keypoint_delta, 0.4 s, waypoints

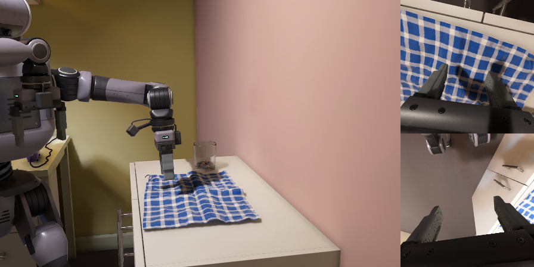R -390 203 974, 0 100 0, 70 0 72, 94. L -97 335 1111, 7 100 -7, -19 8 98, 70. Camera 1207, 0 20 98, 100 1 0

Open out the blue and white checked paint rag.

R500500500500500500500500500 L442507625483494516483508516
